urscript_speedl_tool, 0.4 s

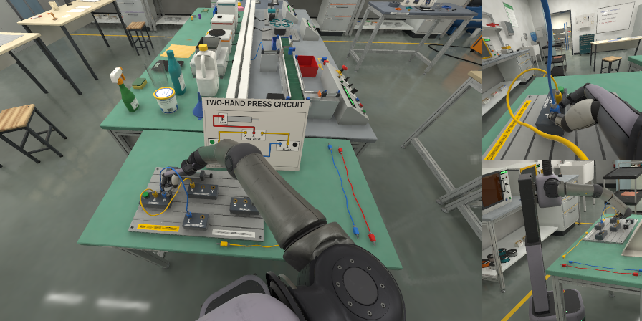R -281 610 321, -28 56 -78, -94 -1 33, 1, tips 17 30 104, 13 50 106, 5 38 53, -9 36 47. Base. Camera 669, 0 79 62, 100 0 0

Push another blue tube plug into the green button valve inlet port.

speedl(in_tool([0.016, 0.010, -0.011, 0.00, 0.00, 0.00]), a=5)
rq_move(246)
set_thumb([0.004, -0.070, 0.032])
set_index([-0.015, 0.079, 0.041])
set_middle([0.000, 0.000, 0.000])
set_ring([0.000, 0.000, 0.000])
set_base([0.000, 0.000, 0.000])
